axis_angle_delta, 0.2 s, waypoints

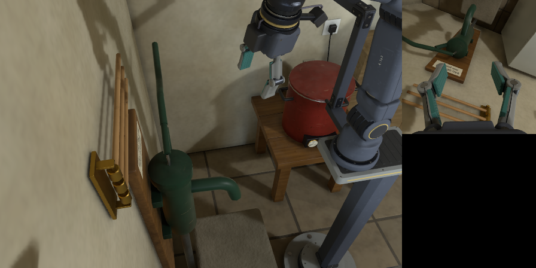R 441 46 1364, 15 -16 -97, -33 92 -21, 70. Camera 600 529 1763, -6 -67 -74, -99 15 -6

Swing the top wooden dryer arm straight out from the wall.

position: 3.8 0.0 1.7; rotation: -0.47 -0.35 0.81 12.3; gripper: 3.0
